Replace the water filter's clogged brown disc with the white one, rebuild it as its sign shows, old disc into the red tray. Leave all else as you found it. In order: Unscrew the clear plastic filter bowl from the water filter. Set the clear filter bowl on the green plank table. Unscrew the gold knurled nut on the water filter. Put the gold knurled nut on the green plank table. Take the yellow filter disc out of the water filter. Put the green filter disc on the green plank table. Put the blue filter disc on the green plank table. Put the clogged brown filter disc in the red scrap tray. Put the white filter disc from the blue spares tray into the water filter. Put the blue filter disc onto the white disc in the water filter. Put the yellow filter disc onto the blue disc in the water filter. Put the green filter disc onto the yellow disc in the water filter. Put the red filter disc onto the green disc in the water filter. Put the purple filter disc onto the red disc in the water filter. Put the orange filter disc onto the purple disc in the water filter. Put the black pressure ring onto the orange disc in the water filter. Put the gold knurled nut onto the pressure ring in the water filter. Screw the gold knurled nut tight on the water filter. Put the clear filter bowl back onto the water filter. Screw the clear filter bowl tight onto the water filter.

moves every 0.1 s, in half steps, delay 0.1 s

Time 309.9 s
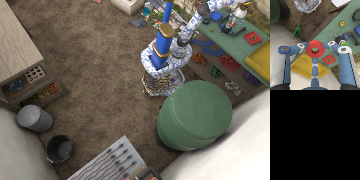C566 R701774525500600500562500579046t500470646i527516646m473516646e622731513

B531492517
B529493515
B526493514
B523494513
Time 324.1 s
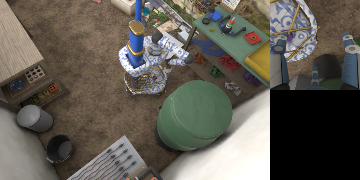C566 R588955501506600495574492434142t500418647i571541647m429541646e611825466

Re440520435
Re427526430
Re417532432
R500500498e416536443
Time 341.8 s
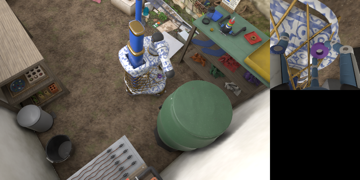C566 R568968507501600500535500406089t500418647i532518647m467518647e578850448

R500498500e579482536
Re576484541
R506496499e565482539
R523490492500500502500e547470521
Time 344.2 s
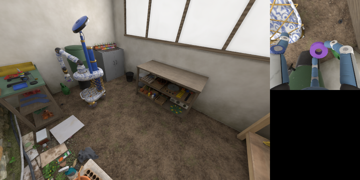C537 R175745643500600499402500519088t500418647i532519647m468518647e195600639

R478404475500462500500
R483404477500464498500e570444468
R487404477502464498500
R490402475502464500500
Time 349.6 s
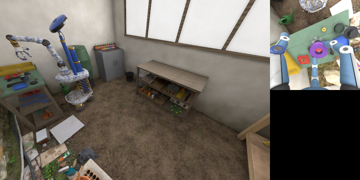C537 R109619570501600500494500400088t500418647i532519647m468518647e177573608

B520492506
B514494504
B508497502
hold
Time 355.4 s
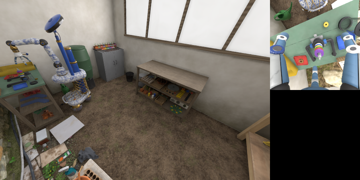C537 R107634570499600499495499400142t500418647i571541646m429541646e178572610

hold
hold
hold
hold
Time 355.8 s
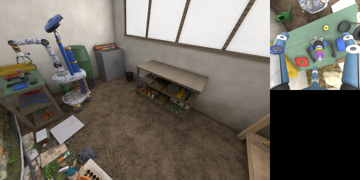C537 R108634570500600500495500400142t500418646i571541646m429541646e179572611

B495500500
B486501499
B475502498
B465502498
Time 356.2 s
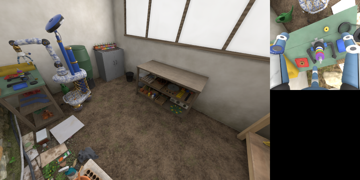C537 R112634574500600500495500400142t500418646i571541646m429541646e183572615

B457502498
B449502497
B443503496
B438504496
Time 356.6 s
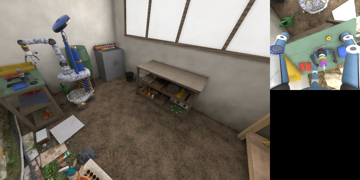C537 R126634590500600500494500400142t500418646i571541646m429541646e198572630

B435504496
B433504496
B432504496
B434503496
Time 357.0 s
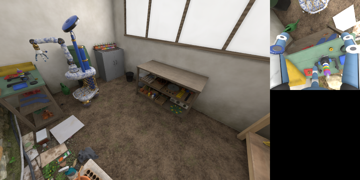C537 R147634611500600500493500400142t500418646i571541646m429541646e219572650

B437503497
B442503497
B447503497
B455503497
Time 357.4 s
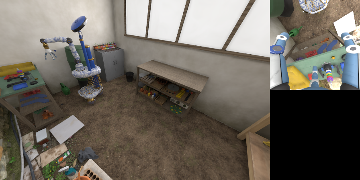C537 R166634630500600500492500400142t500418646i571541646m429541646e238572668

B463502498
B473501498
B482501499
hold
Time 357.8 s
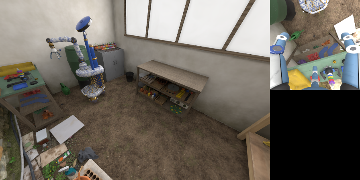C537 R175634639500600500491500400142t500418646i571541646m429541646e247572676

hold
hold
hold
hold
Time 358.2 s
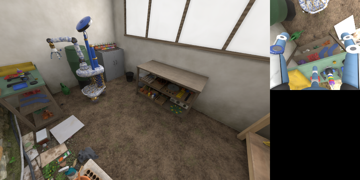C537 R175634639500600500491500400142t500418646i571541646m429541646e248572676

hold
hold
R500504500
R500512500e500512500
R500522500e500524500
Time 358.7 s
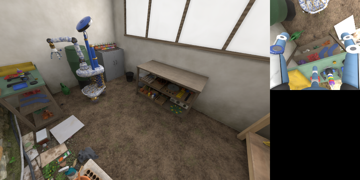C537 R175635639500600500491500400142t500418646i571541646m429541646e248572676

R500530500e500534500
R500538500e500538500
R500546500e500540500
R500550500e500540500
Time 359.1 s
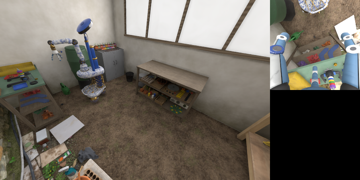C537 R175644639500600500491500400142t500418646i571541646m429541646e248580676

R500544500e500540500
R500540500e500540500
R500540500e500540500
R500538500e500540500
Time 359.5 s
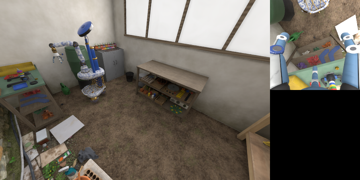C537 R175653639500600500491500400142t500418646i571541646m429541646e248589676

R500538500e500540500
R500538500e500540500
R500540500e500540500
R500540500e500540500
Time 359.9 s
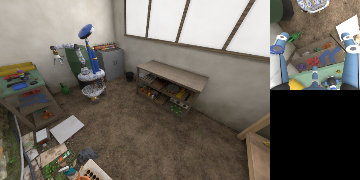C537 R175662639500600500491500400142t500418646i571541646m429541646e248598676

R500538500e500540500
R500540500e500540500
R500540500e500540500
R500540500e500540500
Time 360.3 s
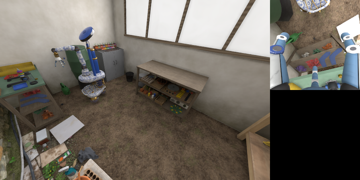C537 R175672639500600500491500400142t500418646i571541646m429541646e248607676

R500538502e500540500
R500538502e500540500
R500538500e500540500
R500538498e500540500
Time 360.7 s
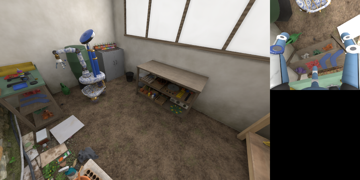C537 R175681639500600500491500400142t500418646i571541646m429541646e248616676

R500540500e500540500
R500540500e500540500
R500538500e500540500
R500538500e500540500
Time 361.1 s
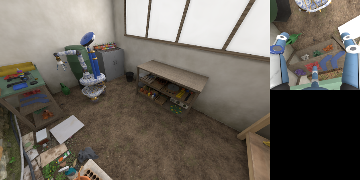C537 R175688639500600500491500400142t500418646i571541646m429541646e248624676

R500540500e500540500
R500534500e500540500
R500526500e500538500
R500516500e500526500
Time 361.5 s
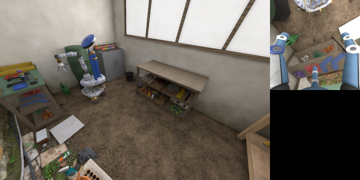C537 R175696639500600500491500400142t500418646i571541646m429541646e248633676

hold
hold
hold
hold
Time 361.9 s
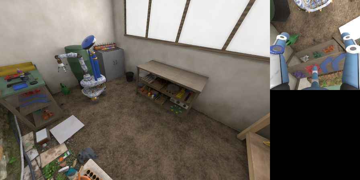C537 R175696639500600500491500400142t500418646i571541646m429541646e248634676

hold
R498528498498500500500
R494556496
R492580494496498500500
R492596492494498500500
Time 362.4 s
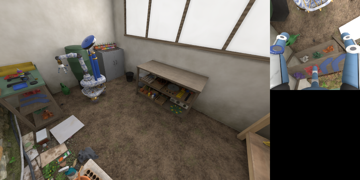C537 R174705638500600499492499400142t500418646i571541646m429541646e246634675

R492604492492498500500
R490606493494498500500
R492604492494498502500
R492604492494498502500
